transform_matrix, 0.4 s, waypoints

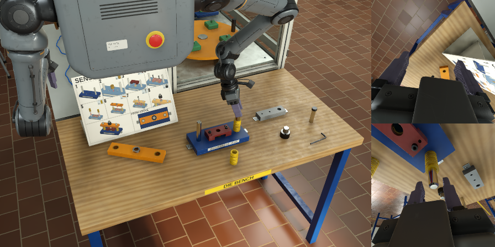R 227 -466 137, -13 -31 -94, 91 -42 1, 39. L 380 300 293, 0 0 -100, 63 -77 0, 94. Base. Camera -938 119 1144, 73 -22 -64, -29 -96 0
right matrix: 0.396 0.909 -0.129 0.227 0.853 -0.416 -0.314 -0.466 -0.339 0.014 -0.941 0.137; gripper: 0.039
left matrix: 0.773 0.634 -0.003 0.380 0.634 -0.773 -0.003 0.300 -0.004 0.001 -1.000 0.293; gripper: 0.094
base: 0.000 0.000 0.000

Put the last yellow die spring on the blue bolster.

right matrix: 0.408 0.909 -0.087 0.180 0.882 -0.416 -0.220 -0.443 -0.236 0.013 -0.972 0.183; gripper: 0.048
left matrix: 0.773 0.634 -0.003 0.380 0.634 -0.773 -0.003 0.300 -0.004 0.000 -1.000 0.293
